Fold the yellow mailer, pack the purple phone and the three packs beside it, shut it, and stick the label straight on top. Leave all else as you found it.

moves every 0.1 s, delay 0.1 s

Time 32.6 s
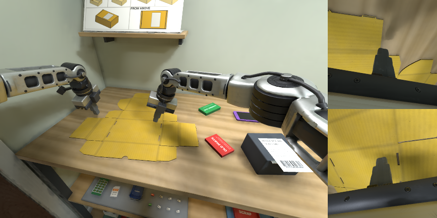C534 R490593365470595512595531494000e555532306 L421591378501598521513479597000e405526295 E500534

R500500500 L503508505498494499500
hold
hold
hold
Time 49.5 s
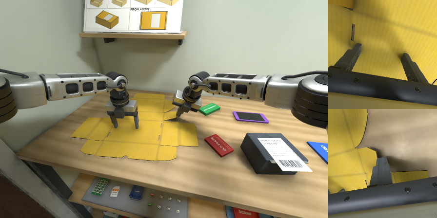C534 R517593378474590535594531489000e574530304 L458598361500600504600500494084e418528302 E500534

hold
R488499501499499501500
R484495502499498500500
R481492503499498499500
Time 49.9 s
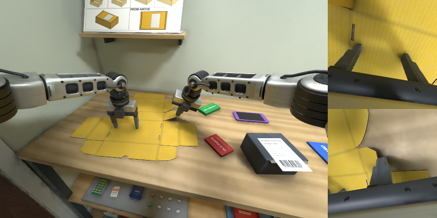C534 R516592378475591534595531489000e574530304 L458598361500600504600500494084e417528302 E500534

R479493502499499499500
R477495502499499497500
R477493504500500496500
R475493504500500500500
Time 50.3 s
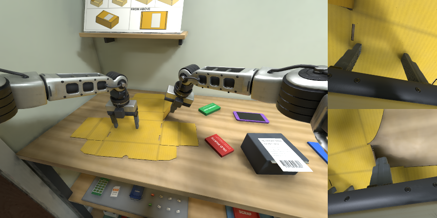C534 R508588378478592533596527490000e567528305 L458598361500600504600500494084e418528302 E500534

R476494504500500505500
R475499504501500508500
R474505504501500508500
R475512504500500506500
